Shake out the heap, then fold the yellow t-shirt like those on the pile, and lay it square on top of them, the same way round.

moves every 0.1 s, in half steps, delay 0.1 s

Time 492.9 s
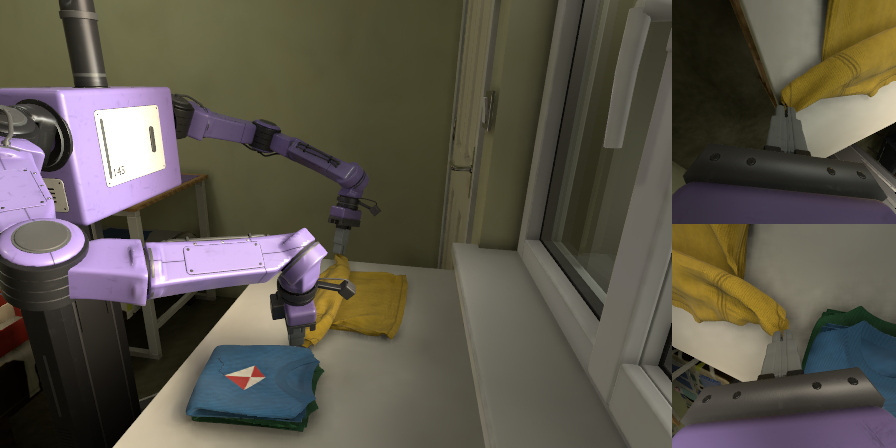C519 R484616418493595531526532409002e414550364 L506616524482595474440468426003e447539580

R486500503 L487500502
R474500505499498502500 L474500505
R464500506 L463500508501502503500
R458500508501498503500 L460498509
R458500508501498503500 L460500509501502503500
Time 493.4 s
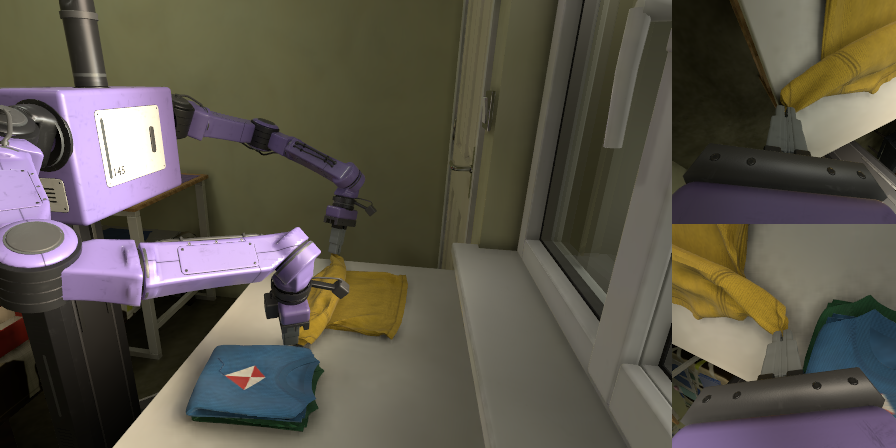C519 R479616419492595531526532409002e411550362 L501616525481595474440468427003e445538583

R461500507501498503500 L462500510501502503500
R471500506501498503500 L471500506
L484500504
hold
hold
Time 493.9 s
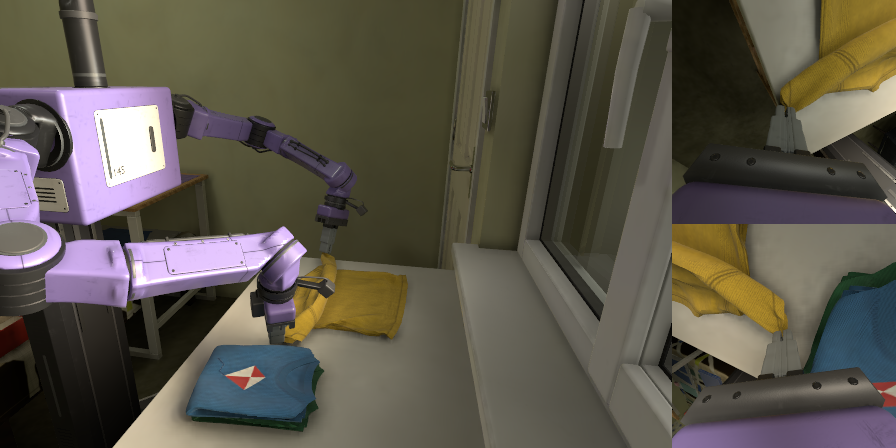C519 R474616420491595531527532409002e409549360 L496616526480595475440468427003e442537586

hold
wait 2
R493498503e494506499 L492500502
R486498503 L485500502
R474500505 L473500507
R464500506500498500500 L463498508500502500500
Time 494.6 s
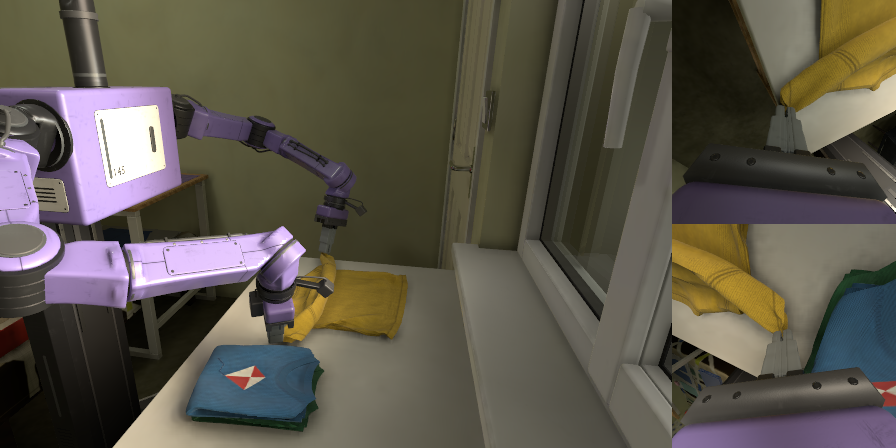C519 R473616420491595531527532409002e408550359 L495616526479595475440467427003e441537587

R455500508 L455500508e471498525
R453500509 L453500509
R453500509500498500500 L453500509
R454500510 L454500510500502500500
R460500509 L463498508
